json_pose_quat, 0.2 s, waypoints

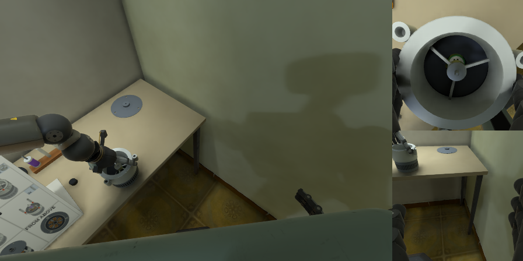R 180 -276 228, 80 55 -23, 58 -81 10, 126, tips 0 -75 145, 23 74 147, 0 74 147, -23 74 147. L 449 278 128, 23 -3 -97, -11 -99 0, 126, tips 0 74 144, 23 -70 146, 0 -74 145, -23 -70 146. Base. Camera 123 -7 774, 57 -7 -82, -11 -99 0
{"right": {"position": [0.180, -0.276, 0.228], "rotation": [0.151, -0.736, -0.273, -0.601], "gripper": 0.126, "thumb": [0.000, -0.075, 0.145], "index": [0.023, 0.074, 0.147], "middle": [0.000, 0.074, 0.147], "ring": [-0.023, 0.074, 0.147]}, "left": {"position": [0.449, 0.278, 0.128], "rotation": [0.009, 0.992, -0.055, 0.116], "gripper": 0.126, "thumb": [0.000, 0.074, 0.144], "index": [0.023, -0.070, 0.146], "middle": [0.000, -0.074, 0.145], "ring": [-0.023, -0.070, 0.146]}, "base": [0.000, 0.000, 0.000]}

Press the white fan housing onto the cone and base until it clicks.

{"right": {"position": [0.180, -0.276, 0.227]}, "left": {"position": [0.448, 0.278, 0.121], "rotation": [0.009, 0.992, -0.055, 0.117], "gripper": 0.116, "thumb": [0.000, 0.038, 0.151], "index": [0.023, -0.049, 0.150], "middle": [0.000, -0.058, 0.151], "ring": [-0.023, -0.049, 0.150]}, "base": [0.000, 0.000, -0.001]}
